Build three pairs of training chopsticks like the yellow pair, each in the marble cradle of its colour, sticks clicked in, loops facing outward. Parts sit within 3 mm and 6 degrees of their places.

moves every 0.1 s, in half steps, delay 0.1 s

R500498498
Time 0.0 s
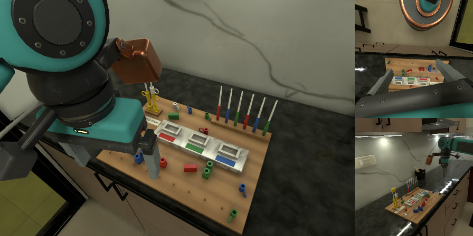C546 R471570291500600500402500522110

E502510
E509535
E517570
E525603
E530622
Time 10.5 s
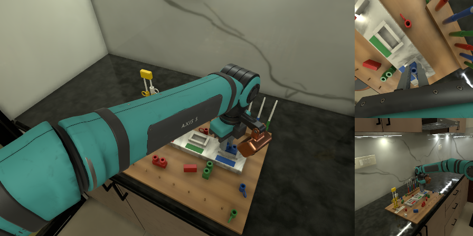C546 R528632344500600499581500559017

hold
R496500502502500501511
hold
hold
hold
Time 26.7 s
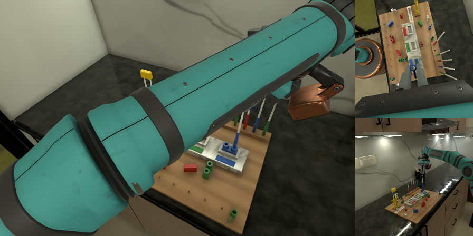C546 R534586340463591520547500588014

hold
R499502498
R499510498
R499524498
R499540498
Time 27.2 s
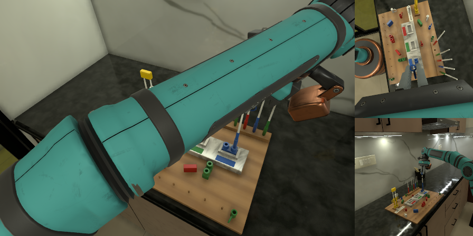C546 R534586340463591520547500588014

R497564499
R497582499
R496590497
R496584497
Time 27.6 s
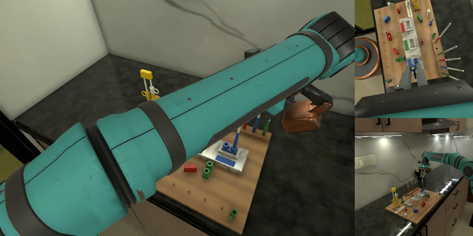C546 R534598340463591520547500588014

R499570498
R499558498
R499548498
R497540499
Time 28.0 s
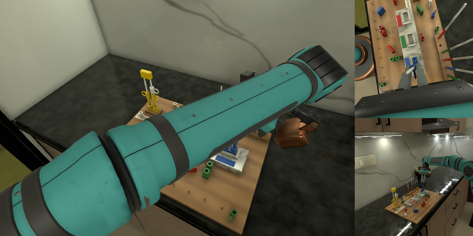C546 R534611340463591520547500588014

R497530499
R497520499
R497510499
R497502499500500500500
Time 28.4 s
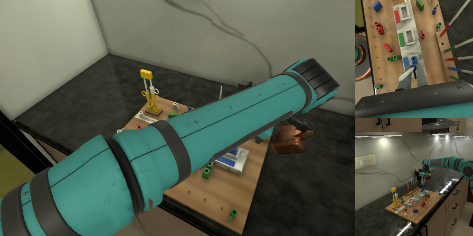C546 R534617340463591520547500588014

hold
hold
R499498498500500500510
hold
hold
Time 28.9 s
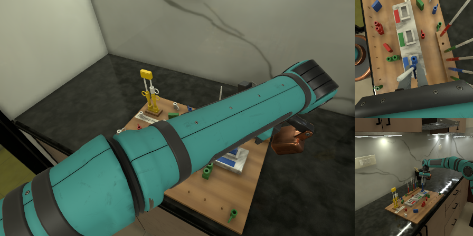C546 R534617341463591520547500588016

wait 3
R496490497
R496478497
R497450499
R497422499
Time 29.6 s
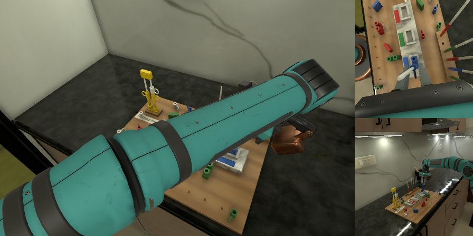C546 R534616340463591520547500588024

R497392499
R497370499
R499358498
R496356500
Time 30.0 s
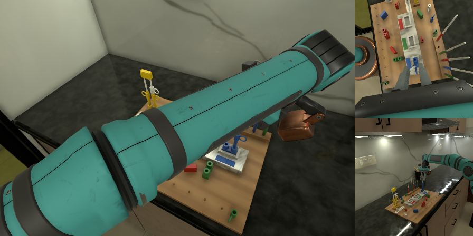C546 R534604341463591520548500588024

R487368509498500496500
R473392526494498489490
R455456547490498482500
R441524564488496474500
